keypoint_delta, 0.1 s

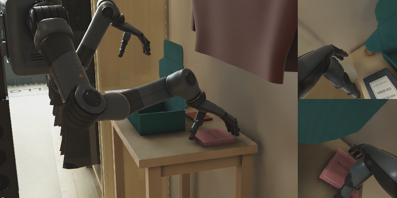R 194 493 1343, 2 100 1, 96 -2 29, 96, tips 17 -23 116, 30 118 116, 6 119 117, -19 119 114. L -68 288 1784, 0 100 0, -93 0 -37, 96, tips 17 13 122, 29 -106 123, 6 -107 125, -18 -107 121. Base. Camera 511, -1 26 96, 100 3 0

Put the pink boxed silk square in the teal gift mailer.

R499508500500500500500500500t500499499i500500500m500500500r500500500
